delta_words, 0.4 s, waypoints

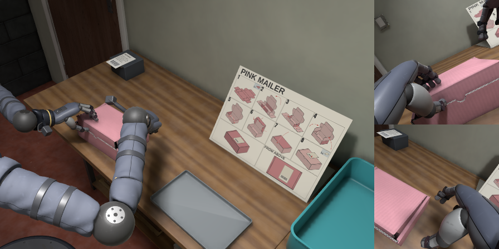R -164 835 883, -32 93 20, 52 0 86, 84, tips 15 -3 124, 24 96 125, 6 96 125, -10 40 66, -21 39 59. L -353 872 966, 53 82 22, -56 53 -64, 33, tips 15 -24 124, 21 -72 126, 4 -72 125, -12 -72 122, -27 -75 109. Base. Camera 1750, 0 67 74, 100 0 0

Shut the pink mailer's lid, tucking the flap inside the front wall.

R right 0 tipaway 0 close 1t500500501i500499500m500500500r500500500l500500499 L left 4 down 18 near 6 tipnear 6 ccw 2 tipleft 10 open 1t500503500i500501500m500503499r499500500l500500500 B500500500
